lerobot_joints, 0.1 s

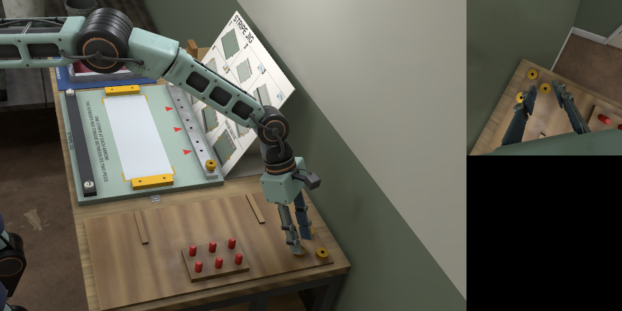R joints 22 73 3 48 -24 39 -137, 740 -329 60, 28 -33 -90, -75 -66 0, 42. Torso joints 428. Base. Camera 241 -1023 943, 32 71 -63, 94 -32 12
{"j1.pos": 21.7, "j2.pos": 72.7, "j3.pos": 2.9, "j4.pos": 47.6, "j5.pos": -23.5, "j6.pos": 38.9, "j7.pos": -136.8, "grip.pos": 30, "t1.pos": 428.5, "forward.pos": 0.0, "left.pos": 0.0, "turn_left.pos": 0.0}

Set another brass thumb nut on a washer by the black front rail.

{"j1.pos": 21.5, "j2.pos": 73.1, "j3.pos": 2.8, "j4.pos": 47.3, "j5.pos": -23.6, "j6.pos": 38.7, "j7.pos": -136.5, "grip.pos": 30, "t1.pos": 428.5, "forward.pos": 0.0, "left.pos": 0.0, "turn_left.pos": 0.0}
